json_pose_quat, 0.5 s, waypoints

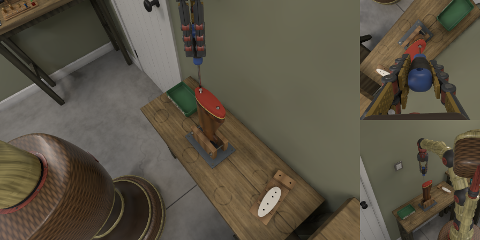R 562 -283 513, 1 0 -100, 86 51 1, 30. Base. Camera 267 -521 813, 32 40 -86, 62 -78 -13
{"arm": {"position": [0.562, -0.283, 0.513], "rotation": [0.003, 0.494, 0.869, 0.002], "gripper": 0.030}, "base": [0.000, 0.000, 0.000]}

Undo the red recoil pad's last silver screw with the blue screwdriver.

{"arm": {"position": [0.562, -0.292, 0.513], "rotation": [0.005, 0.886, 0.463, 0.003], "gripper": 0.000}}
